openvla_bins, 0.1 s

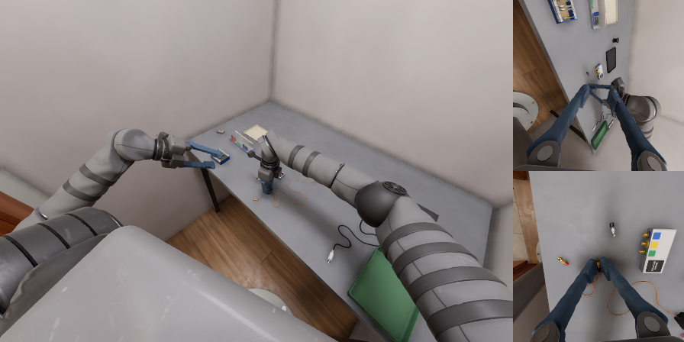R 48 80 747, 0 66 75, 51 -64 57, 7. L -154 -41 620, 73 11 68, 57 -65 -50, 38. Camera 624, 0 -66 -75

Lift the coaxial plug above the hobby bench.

129 125 125 128 128 128 12 134 132 130 116 122 124 79
